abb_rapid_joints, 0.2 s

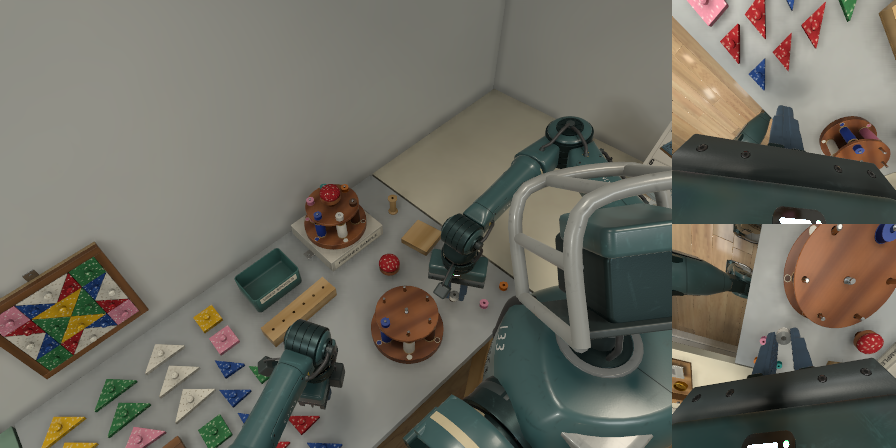R joints 90 35 -97 127 -95 85 150, 322 -90 131, 0 0 -100, 84 55 0, 19. L joints 104 70 -106 133 -89 85 -79, 330 261 161, 0 1 -100, 63 -78 -1, 0. Torso joints 378. Base. Camera -31 387 1089, 55 -33 -77, -63 -77 -12
T_ROB_R: MoveAbsJ [89.7,34.6,-96.9,127.2,-94.7,84.6,149.6], vmax, fine, tool0;
T_ROB_R: g_MoveTo 19.2;
T_ROB_L: MoveAbsJ [103.9,69.8,-106.3,132.5,-88.9,85.1,-79.1], vmax, fine, tool0;
T_ROB_L: g_MoveTo 0.0;
Set_torso [377.6];
Set_base [0.0,0.0,0.0];

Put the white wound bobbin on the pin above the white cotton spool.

T_ROB_R: MoveAbsJ [90.5,24.2,-94.6,121.1,-92.2,86.1,149.4], vmax, fine, tool0;
T_ROB_R: g_MoveTo 14.3;
T_ROB_L: g_MoveTo 0.4;
Set_base [-0.2,0.1,0.0];
